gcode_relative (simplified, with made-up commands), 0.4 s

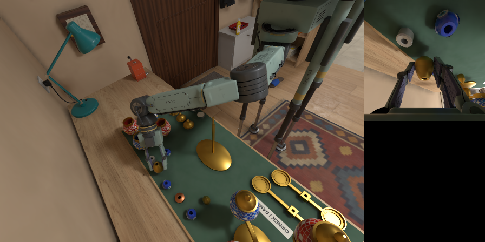R 871 -41 61, 30 45 -84, -83 55 0, 43. Base. Camera 926 312 664, -34 -57 -75, -76 63 -14

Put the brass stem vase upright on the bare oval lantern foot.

G91 G1 X-33.1 Y16.2 Z77.7 A-0.1 B-0.1 C0.4 S35.1
